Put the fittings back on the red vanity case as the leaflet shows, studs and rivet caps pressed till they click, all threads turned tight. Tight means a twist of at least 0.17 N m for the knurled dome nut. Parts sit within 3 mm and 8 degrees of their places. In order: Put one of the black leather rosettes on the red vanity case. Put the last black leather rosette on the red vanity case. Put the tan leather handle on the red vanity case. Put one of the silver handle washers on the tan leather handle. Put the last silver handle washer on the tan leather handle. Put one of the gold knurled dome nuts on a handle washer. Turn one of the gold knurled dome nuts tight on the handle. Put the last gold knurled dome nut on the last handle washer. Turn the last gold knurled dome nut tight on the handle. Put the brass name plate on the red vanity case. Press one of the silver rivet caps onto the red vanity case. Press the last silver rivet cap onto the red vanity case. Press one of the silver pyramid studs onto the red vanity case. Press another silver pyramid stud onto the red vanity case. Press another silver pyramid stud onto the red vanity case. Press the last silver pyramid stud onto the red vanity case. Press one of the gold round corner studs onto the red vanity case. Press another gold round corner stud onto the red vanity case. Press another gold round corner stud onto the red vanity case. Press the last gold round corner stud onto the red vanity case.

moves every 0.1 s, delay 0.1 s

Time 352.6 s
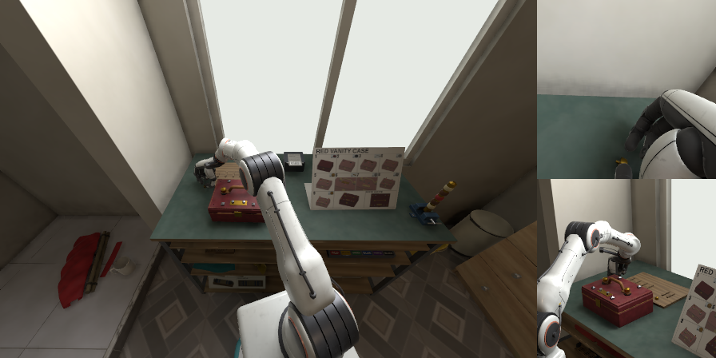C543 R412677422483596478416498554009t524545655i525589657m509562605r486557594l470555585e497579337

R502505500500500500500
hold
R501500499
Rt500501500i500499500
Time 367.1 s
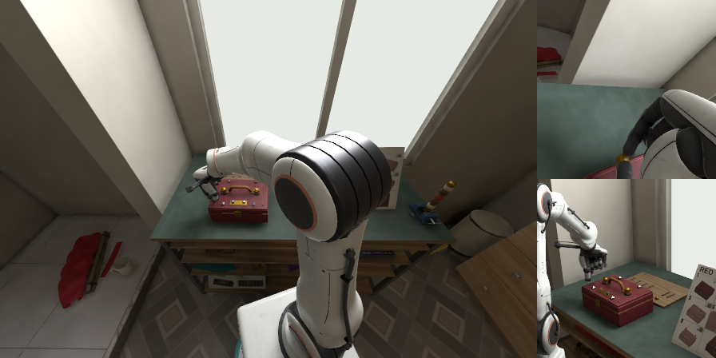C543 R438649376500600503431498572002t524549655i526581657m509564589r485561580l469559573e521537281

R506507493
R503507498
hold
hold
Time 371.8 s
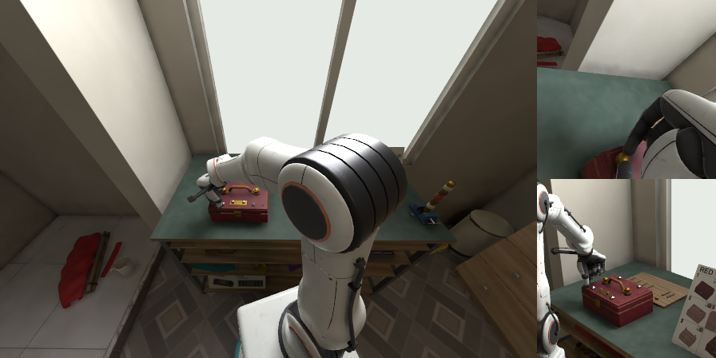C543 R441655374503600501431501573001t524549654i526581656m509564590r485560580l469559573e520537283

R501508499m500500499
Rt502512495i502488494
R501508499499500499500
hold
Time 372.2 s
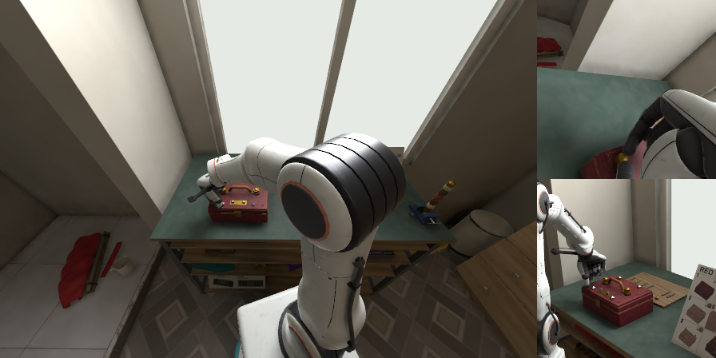C543 R441655374502600501431501573002t524549654i526581656m509564589r486561580l469559573e520538283

hold
R501503498t501510497i501491497
R501499498t500503499i500497499
R502499498t500499500i500501500
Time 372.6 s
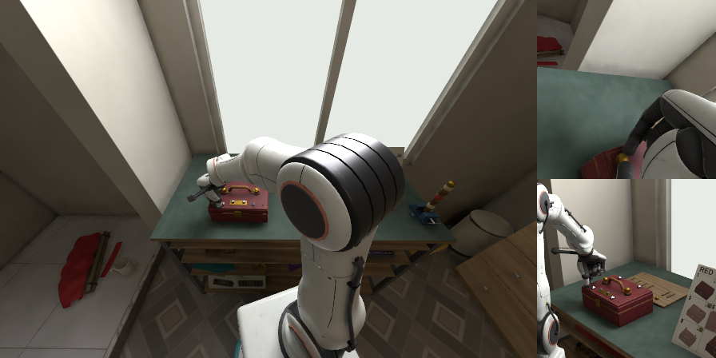C543 R441654374503600500431502573001t523549654i526581656m509564589r486561580l469559572e520537282

Rt500498499
R501499499t500497500i500502500
Rt500496500i500502500
Ri500503500
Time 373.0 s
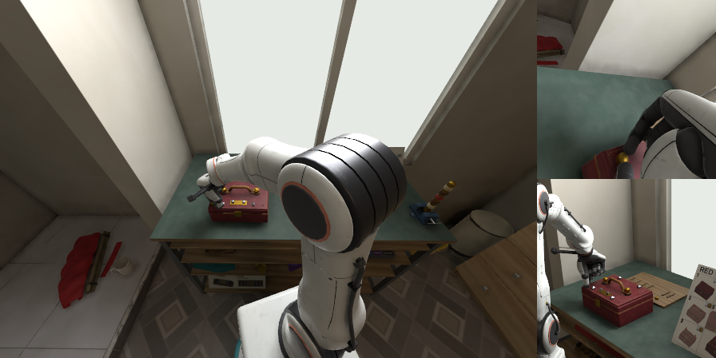C543 R441654373503600500431502573005t523546654i526583656m509564589r486561580l469559572e520537282

Rt500499500i499504500m500499505r500498503l501498503
Rt501500500m500499508r500496505l501497504
Rt501500501m500499508r500497509l501497508
Ri500501501m499500509r500499506l500499505
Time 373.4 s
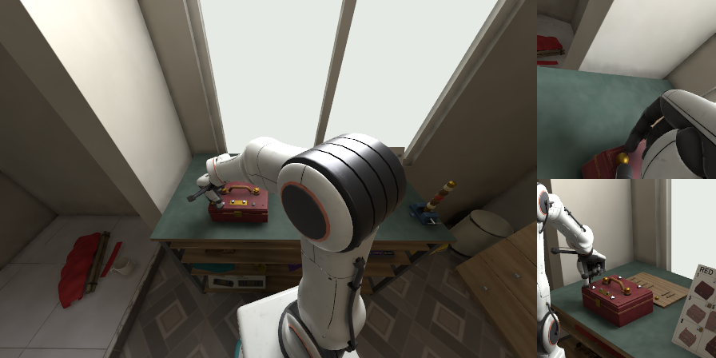C543 R441655373503600500431502573008t524545654i525587656m509563596r486557585l469556577e520537282

R501498499i500501500m500500503r500500504l500499503
R501491499m500500503r500500503l501500502
R502481501m500500503r500500503l501500502
R503470507r500500503l501500502
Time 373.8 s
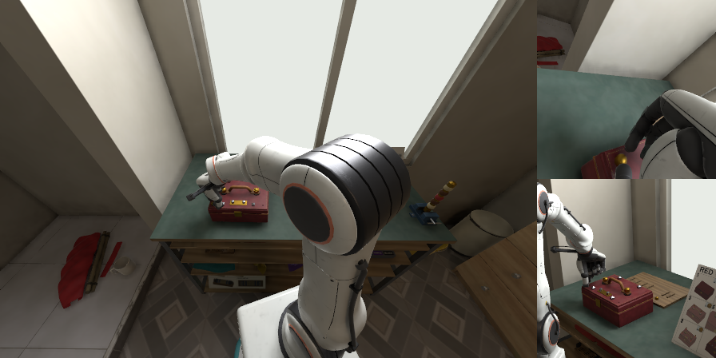C543 R441651374503600501431502573009t524545655i525588656m509562602r486557591l470556582e521537281

R505466515500500501500m500500503r500500503l500500503
R509479530500501501500m500500502
R513496543m500500502
R514508548500501501500
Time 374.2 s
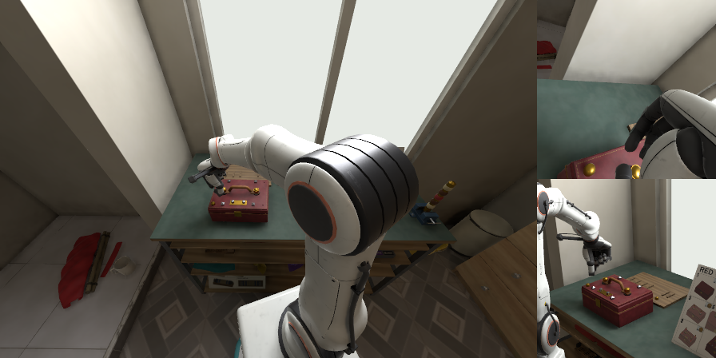C543 R444642386502600500432501573009t524545655i525588656m509562605r486557594l469556584e520538285

R515509548l501500500
R516510549501501501500
R515510549
R514510548502501501500
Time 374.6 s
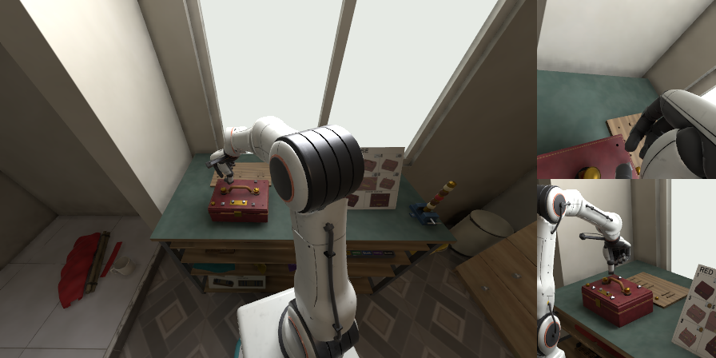C543 R449647407501600499432501574008t524545655i525588656m509562605r486557594l470556584e516543300

R514511548502502501500
R515516546
R513522541502501502500
R510531530
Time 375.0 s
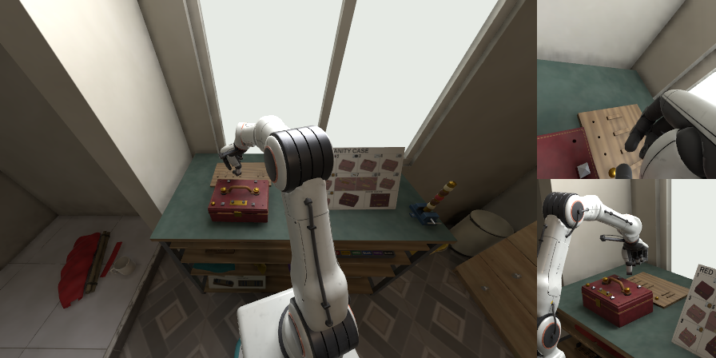C543 R455654427500600500434500575008t524545655i525588656m509562605r486557594l470556584e514551316

R506537518502501501500
R503536507
R501530501502501501500
R501522499
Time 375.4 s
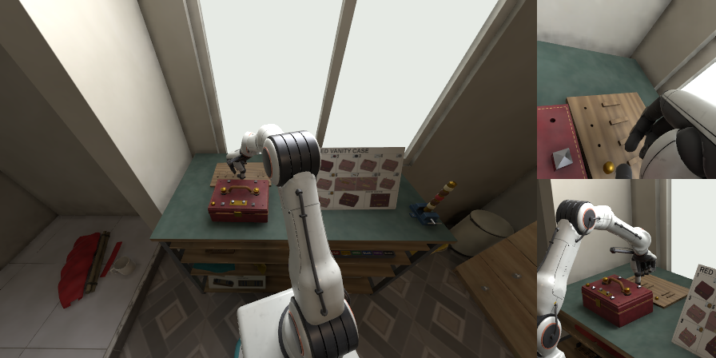C543 R456669432499600501434499575008t524545655i525588656m509562605r486557594l470556584e512557323

R501515499
R500507499
hold
hold
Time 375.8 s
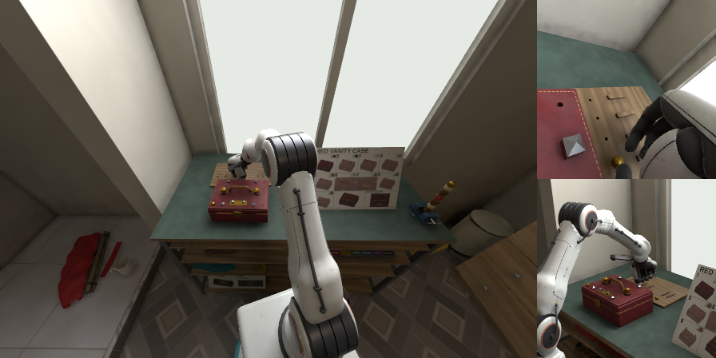C543 R456673432498600502434498575008t524545655i525588656m509562605r486557594l470556584e512559325

hold
R500500498
R499502498
R499504498
R500505499
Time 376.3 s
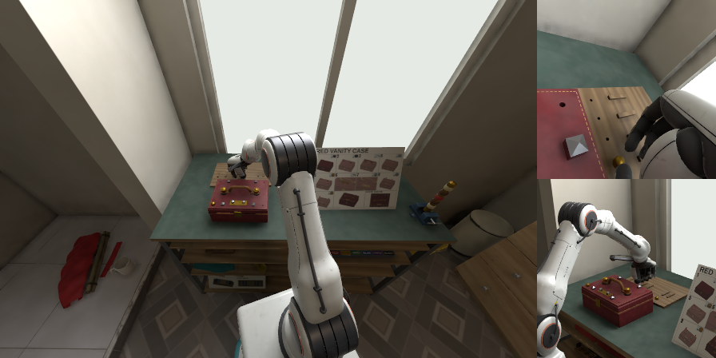C543 R455674432498600502434498575008t524545655i525588656m509562605r486557594l470556584e512559325

R501505500
R501504500
R501502499
hold
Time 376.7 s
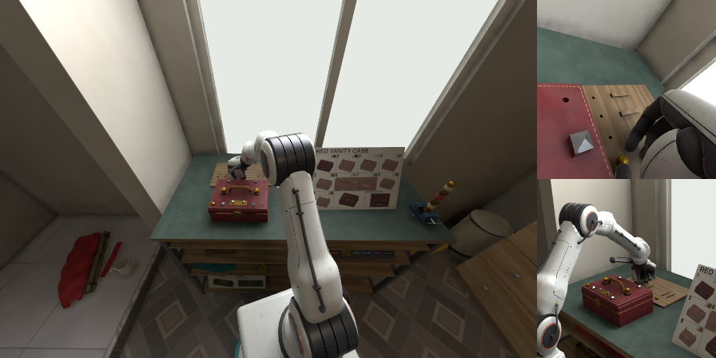C543 R455676432499600502434498575008t524545655i525588656m509562605r486557594l470556584e511560326

hold
hold
Rt500505500i500495500
hold
hold
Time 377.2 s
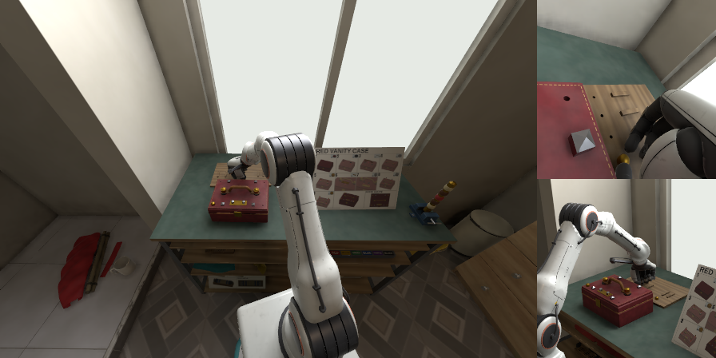C543 R455676432498600502434498575003t524549655i525585657m509562605r486557594l470556584e511560326

Rt500503500i501495500
Ri501495500
Rt500503500i501495500
Rt500500499i500499499
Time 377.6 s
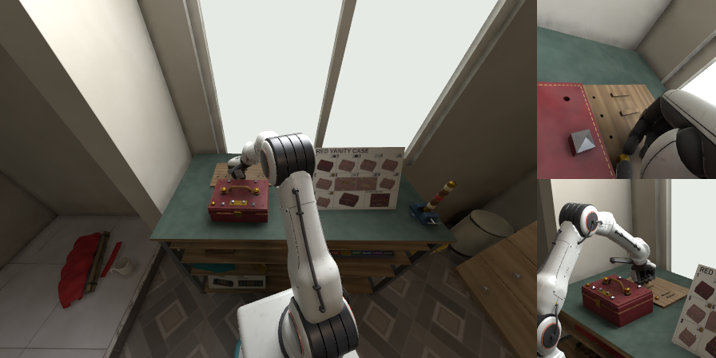C543 R455676432498600502434498575001t524550656i526582658m509562605r486557594l470556584e511560326

Rt500503497i500497497m500500496r500500497l500500497
Rr500500496l501500496
Rt501505498i501495498m500500495r500500496
Rm500500495r500500496l501501496
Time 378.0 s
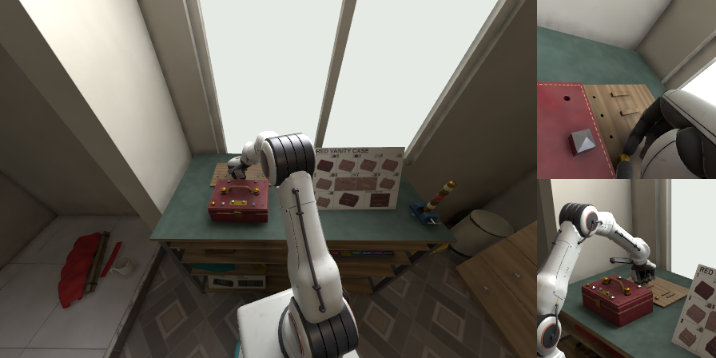C543 R455676432498600502434498575001t524550654i526582656m509562601r486557590l470556581e511560326

Rr500500496
Rm500500496r500501496l501501497
Rm500500496r500501496l500501497
hold
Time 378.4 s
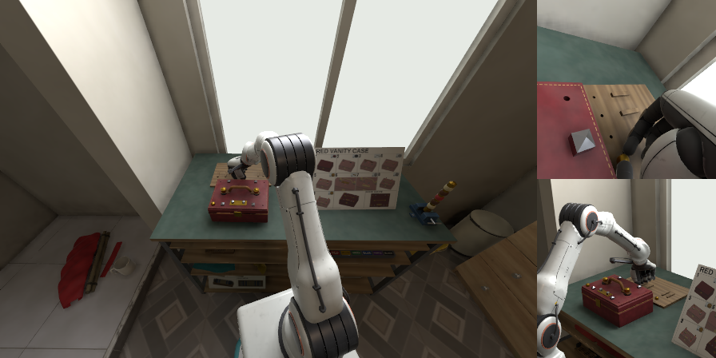C543 R455676432498600502434498575001t524550655i526581657m509562595r486558585l470557577e511560326

Rm500500496r500501496l500501497
R501497499m500500496r499501496l500501497
R501494499
R501492500m500501497r499502498l500501498
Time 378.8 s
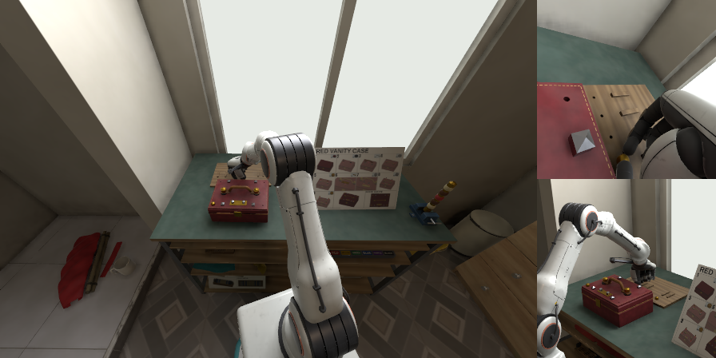C543 R455675432498600502434498575001t524550655i526581657m509562591r486559581l469559573e511559325

R500488500
R500483500
R499474497501501500500
R497465493500501500500
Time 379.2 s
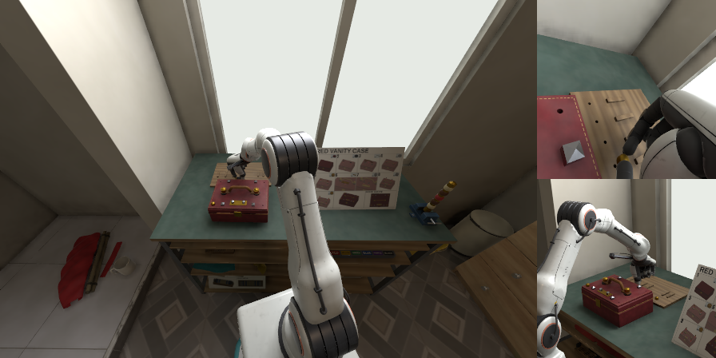C543 R455668432498600502435497576001t524550655i526581657m509563589r485560580l469559572e512556322

R491461485500501500500
R483467473
R477475465499501499500
R476480463
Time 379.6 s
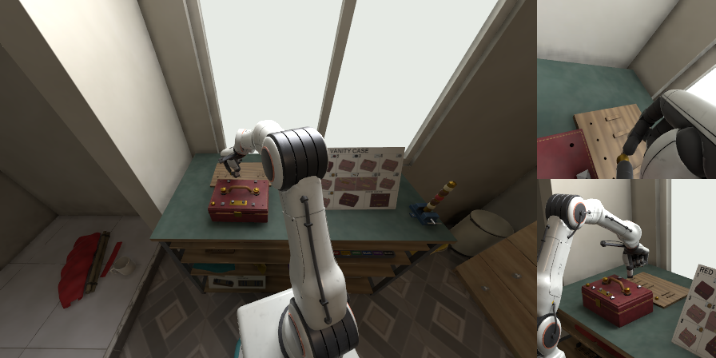C543 R449654422498600503436497577001t524550655i526581657m509563589r485560580l469559572e512549311

R478485467
R482488472500500500500
R488495481
R494503489499500500500
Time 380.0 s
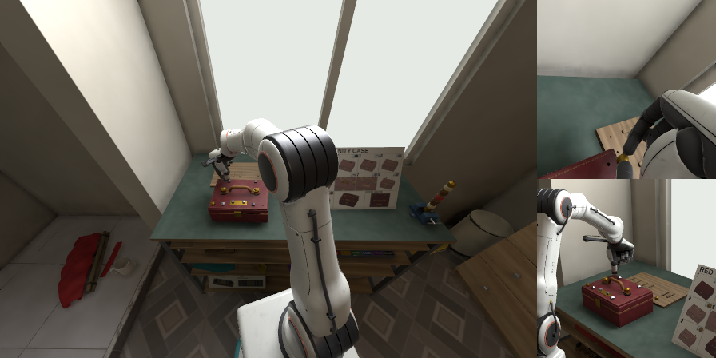C543 R441649410499600503437497577001t524550655i526581657m509563589r485560580l469559572e512545303

R499507496
R500504499
hold
hold
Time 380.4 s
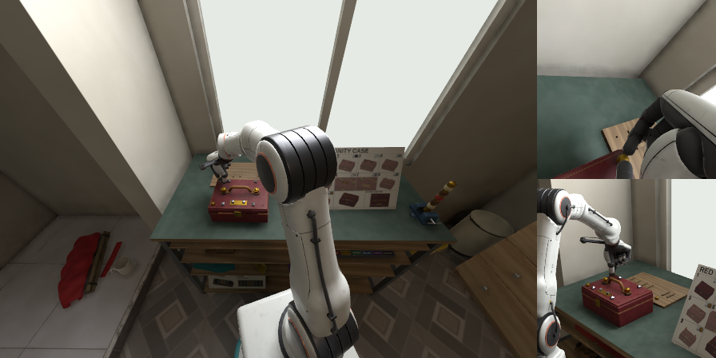C543 R440651409499600502437498577001t524550655i526581657m509563589r485560580l469559572e512545303

hold
R502499499
hold
R503501499
R502503499
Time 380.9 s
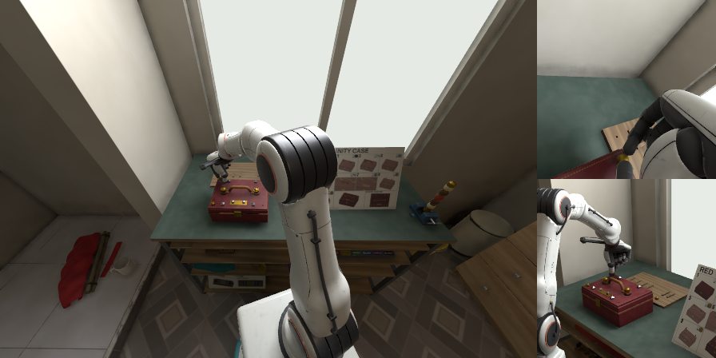C543 R441652409499600502437498577001t524550655i526581657m509563589r485560580l469559572e512545303

R501504499
R501504499
R501504499
R501504499
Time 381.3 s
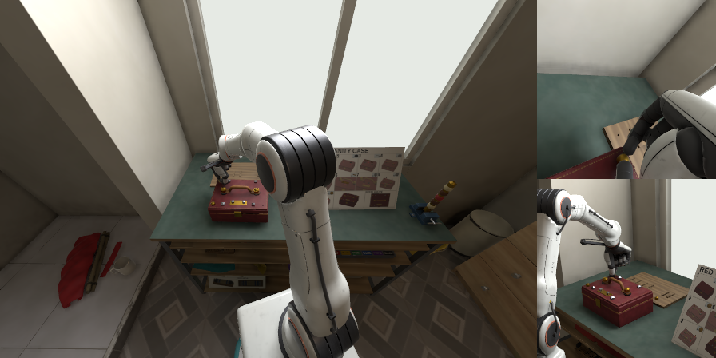C543 R441654409499600502437498577001t524550655i526582657m509563589r485560580l469559572e512545304

R501503499
R501503499
R501499499
hold
hold
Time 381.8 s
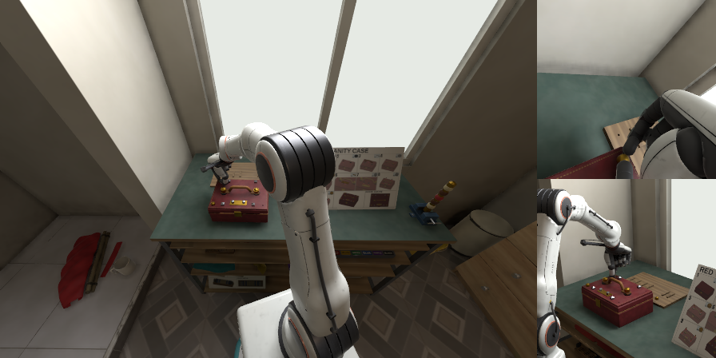C543 R441654409499600502437498577001t524550655i526581657m509563589r485560580l469559572e511545304

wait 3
R501502499t501506497i500494497m500500501r500501500l500500501
R501504499t502510496i502491495m500500502r500501501
R501506499t502513495i502488494m500500501r500501500
R502507499l501500500
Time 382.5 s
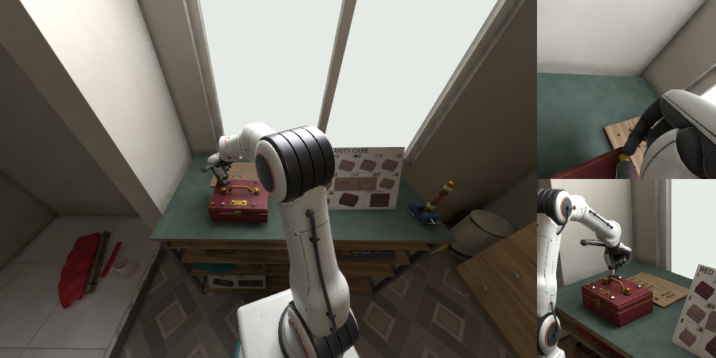C543 R440654409499600502437497577001t525549654i526581656m509563590r486561580l468559573e511546304

R502508498m500501499
R501509498r500500499
R501508499
hold
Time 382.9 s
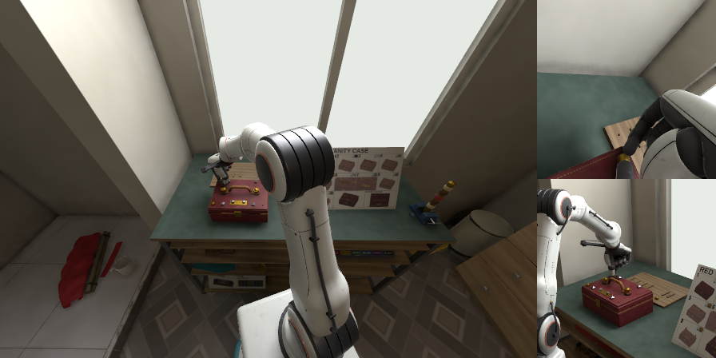C543 R440655409498600503437497577002t524550654i526581656m509564589r486561580l469559573e511546305

hold
R501503499t501506498i501494498
R501499499t500501500i500499500
R502499499t500499500i500501500
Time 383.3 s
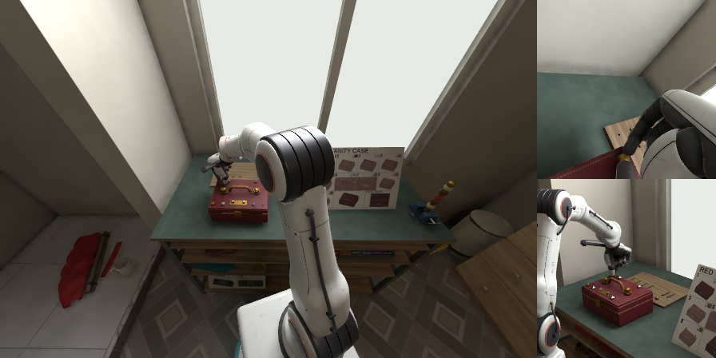C543 R441654409499600502437498577002t524549655i526581657m509564589r486561580l469559573e511546304

Rt500498500i500502500
Rt500497500i500503500
R501499499t500496500i499503500
Rt500499500
Ri500503500m500498507r500499502l501497504
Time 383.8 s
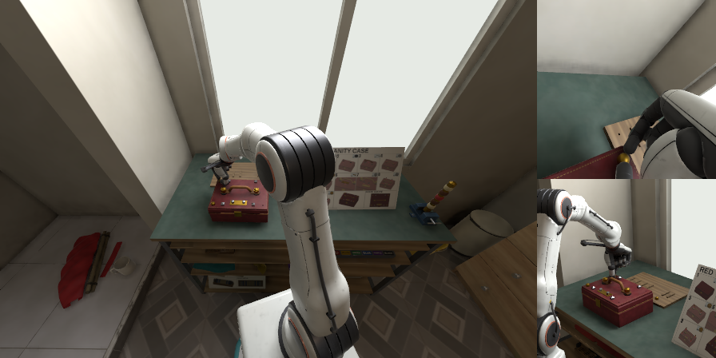C543 R441655409499600502437498577007t524546655i525585657m509564589r486561580l469559573e511545304

Ri500502500m500497510r500497509l501496505
R501497499m500498511r500498506l501498508
R501490500t500499500m500500508l501499506
R504484502m500500503r500500503l501499504
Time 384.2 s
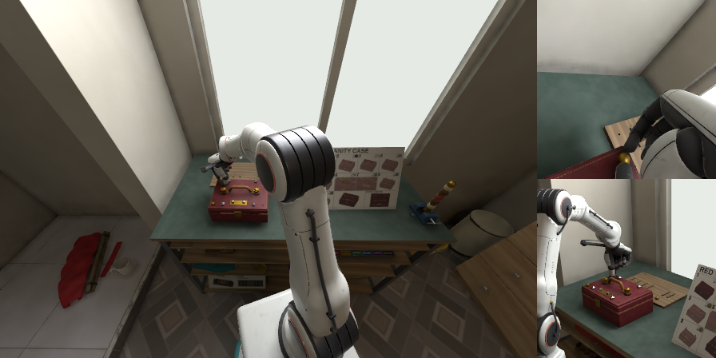C543 R441654409499600502437498577006t524547655i525587657m509561600r486558587l469556579e512545303

R515488512m499500503l500500503
R527496523500501500500m499500503r500500503l500500503
R534504530r500500503
R536508531r500500503
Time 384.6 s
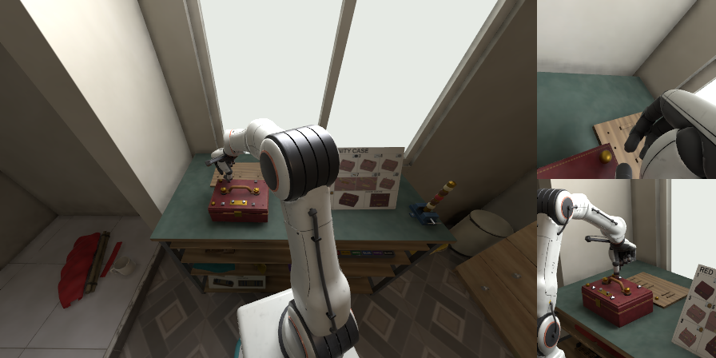C543 R448650416499600502437498578007t524546655i525587657m509561605r486558590l469555584e514546307

R537512531500501501500
R535516529r500499502
R527525523501501500500
R517532514
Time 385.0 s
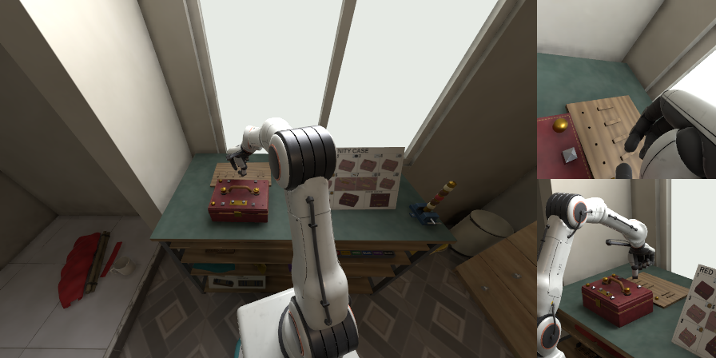C543 R463657430498600501438498578007t524546655i525588657m508561605r486557593l469555584e516552317

R508533505
R503529501501501500500
R500520499
R500513498
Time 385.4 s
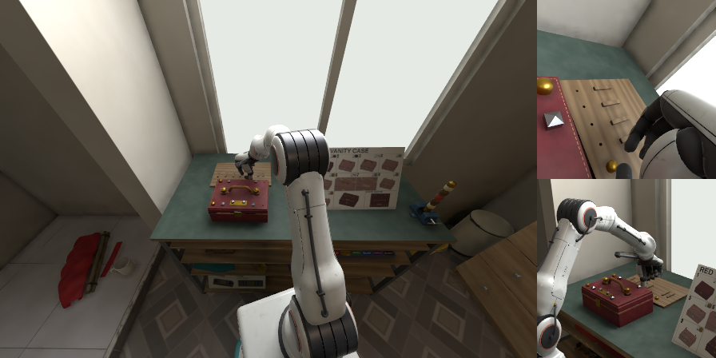C543 R466671433498600501439498579007t524546655i525588657m508561605r486557594l469555584e516556323

R500506499
hold
hold
hold
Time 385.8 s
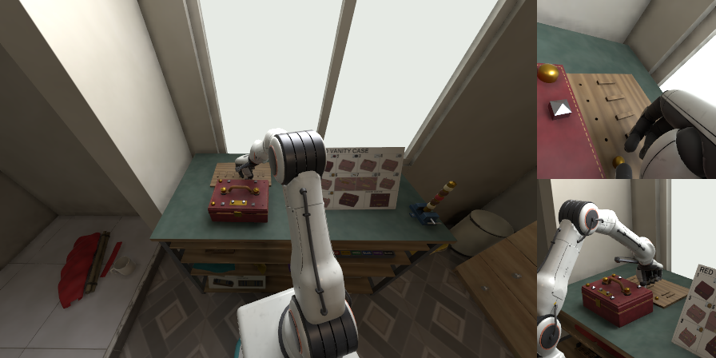C543 R466673433498600502439497579007t524546655i525588657m508561605r486557594l469555584e516556323

R500500499
R500502499
R500504499
R501505499
R501504499
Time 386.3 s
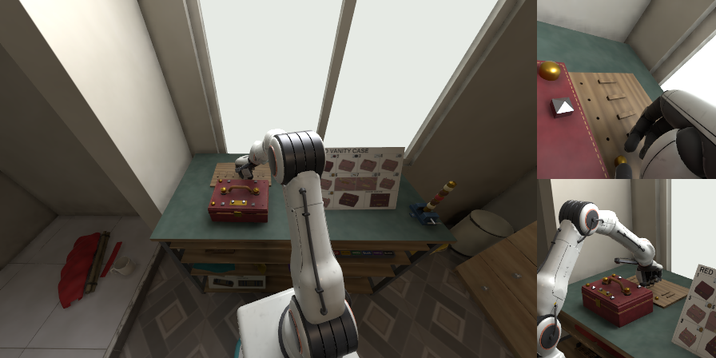C543 R465675432498600502439497579007t524546655i525588657m508561605r486557594l469555584e515557324

R501503500
hold
R500500499
Rt500503500i500497500
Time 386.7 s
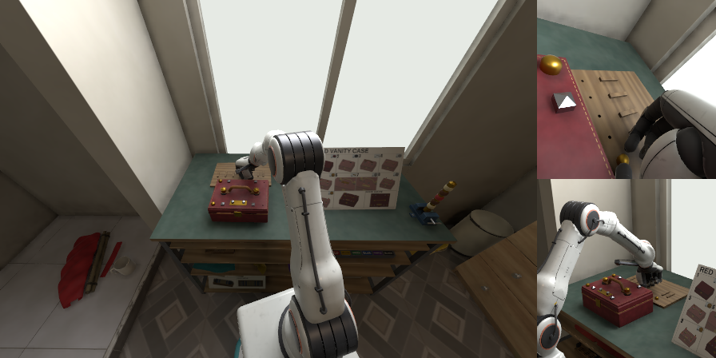C543 R465676433498600502439497579007t524546655i525588657m508561605r486557594l469555584e515557324

Rt500505500i500495500
Ri500495500
Rt500503500i501494500
Rt500503500i501494500
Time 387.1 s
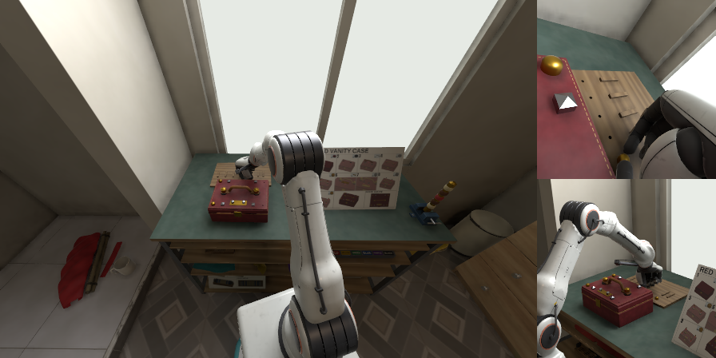C543 R465676432498600502439497579001t524550655i526583657m509561605r486557594l469555584e515557324

Rt500498500i500499499
Rt500501499i500498498m500500499r500500499l501500499
R501500499t500503498i500496497m500500496r500500496l501501496
Rt501505498i501495498m500500495
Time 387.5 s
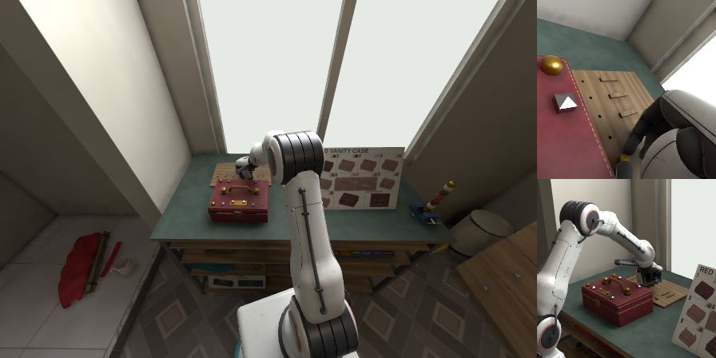C543 R465676432498600502439497579001t524549655i526582657m509561604r486557592l470556583e515557324

Rm500500495r500500496l501501496
Rt500503499i500496499m500500495r500500496l501501497
Rt500502499i500497499m500500496r500500496l500501497
Rm500501496r500501497l500501497
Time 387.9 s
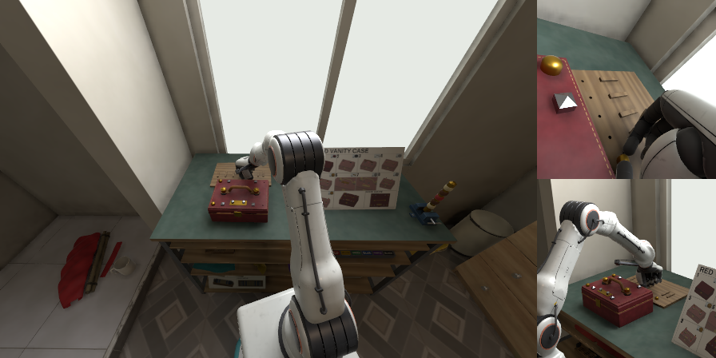C543 R465676432498600502439497579001t524549655i526581657m509562597r486557587l470557578e515557324

Rm500501498r499502498l500500499
Rm500501500
hold
R501498499
R501496499
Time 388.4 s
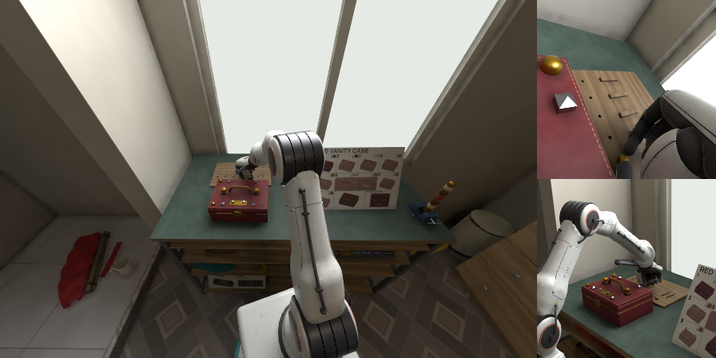C543 R465676432498600502439497579001t524549655i526581657m509563596r486559585l469557577e515557324

R501494500
R500491500
R500485500
R500477499
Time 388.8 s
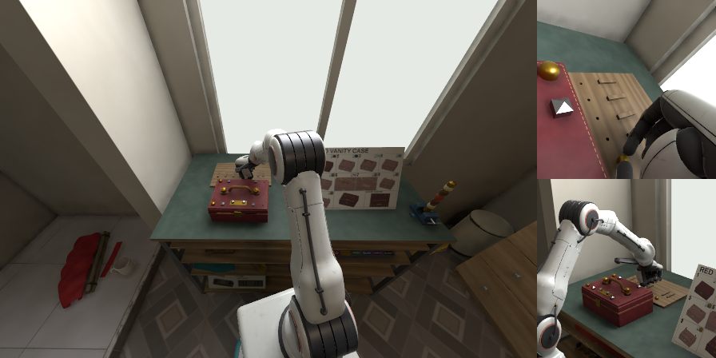C543 R465672433498600502439497579001t524549655i526581657m509563596r486559585l469557577e516556323

R502466497r500500501l501500501
R504457493
R509457482500501500500
R514463469
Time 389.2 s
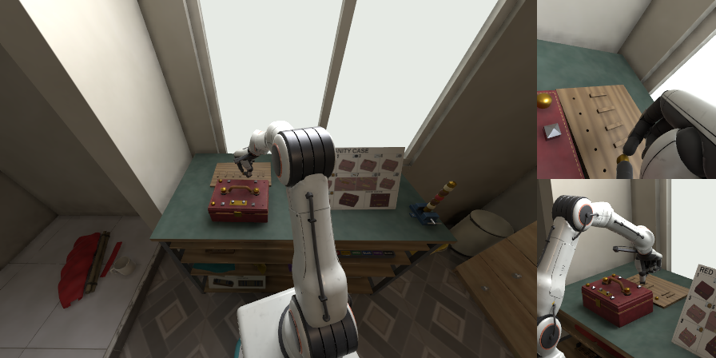C543 R467656429498600503439497579001t524549655i526581657m509563596r486559586l470557578e518549314

R518474459499501500500t500504498r500500499l500500499
R521483454i501496498m500500498r500501498l500501498
R522489452m500500497r500501497l500501497
R522490451t501505498i501495497m500501496r500501496l500501497
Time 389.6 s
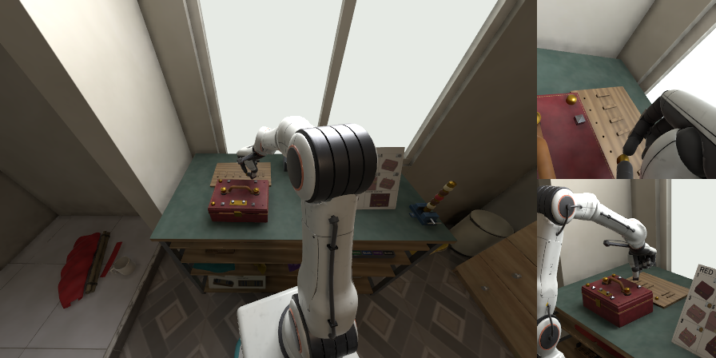C543 R476647411498600504440496580001t524549655i526581657m509563594r486559584l469558576e524540295

R522489450498501499500m500501496l500501497
R522489450r500501497
R522490451m500500498r499502498
R522491452498500500500
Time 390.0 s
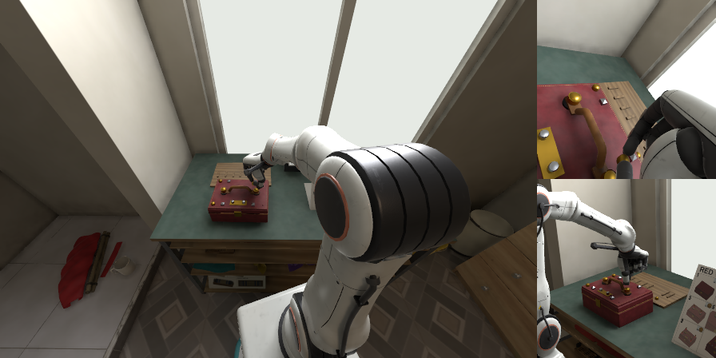C543 R486643390498600504441496581002t524549655i526581657m509564590r486560580l469559573e530536272

R521495455498501500500
R519501459
R512514472498500499500
R506524487
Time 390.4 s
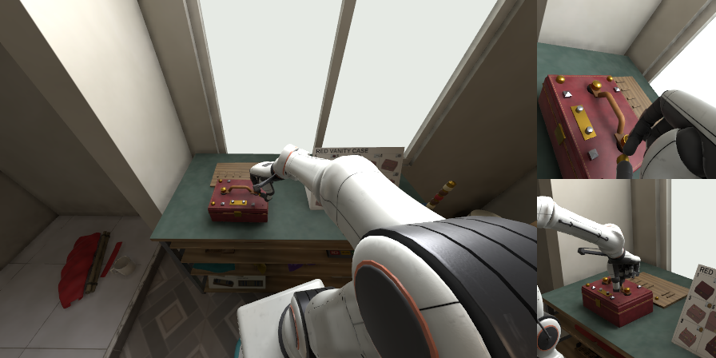C543 R493643374497600504443495582001t524549655i526581657m509564589r485561580l469559573e532537255

R503524497
R502516499498500499500t500503499i501497499
R501508499t500504498i501496498m500500501r500500501l501500501
Rt500503499i500498499m500500503r500499502l501499502
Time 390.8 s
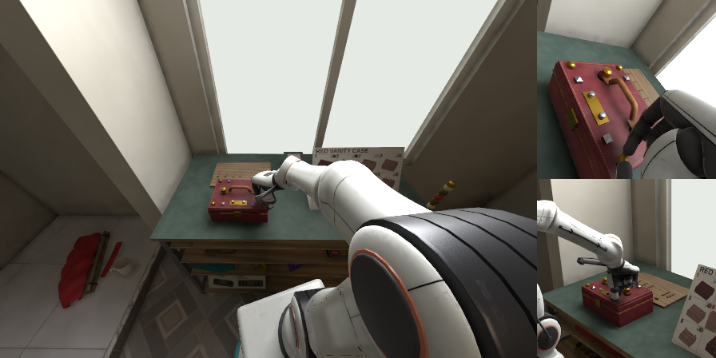C543 R494651372498600502442498582001t524549655i526581657m509564590r485561580l469559573e532536259

Rm500499505r500498503l501499503
Rr500499503l501499503
Rm500499503r500499503l501499502
hold
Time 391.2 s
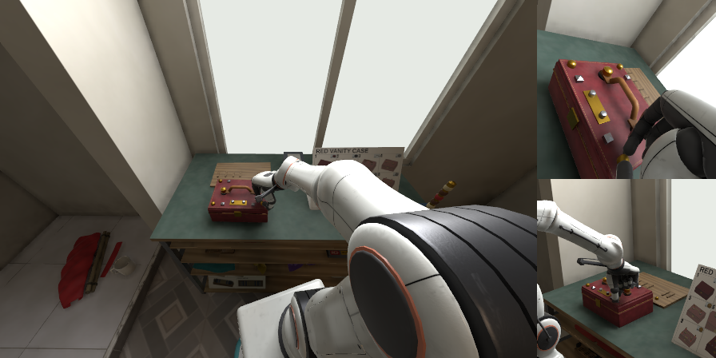C543 R494651372498600502442498582001t524550655i526581657m509562595r486559585l469558577e532536259

R500500501
R499500501
hold
hold
Rt500502499i501497499m500500502r500500501l501500501
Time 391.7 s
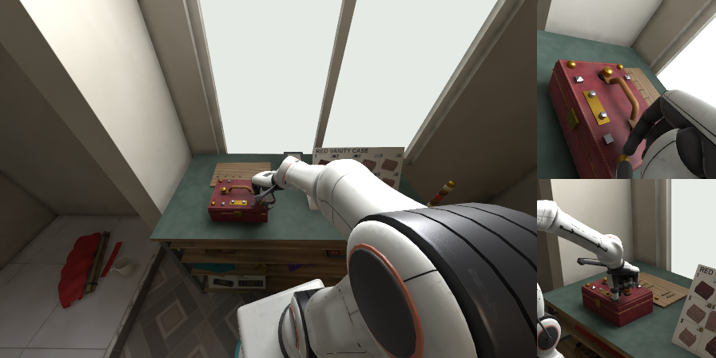C543 R494651373498600502443498582001t524550655i526581657m509562595r486559585l469557577e532536259

hold
R501500500501500501500
R502501500
R502502500
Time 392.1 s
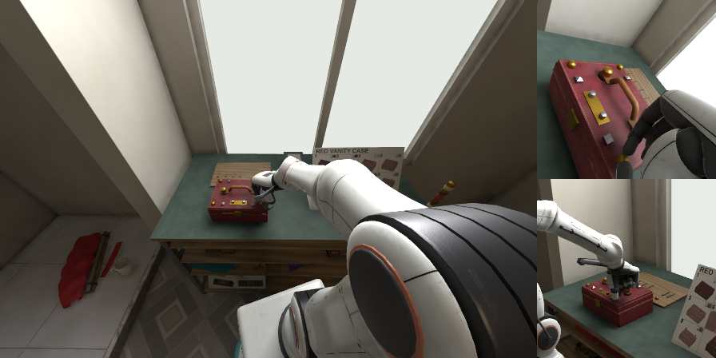C543 R494651373498600503442497582001t524549655i526581657m509562597r486559586l470557578e532536259

R501504500
R501505500
R501505499
R500505499
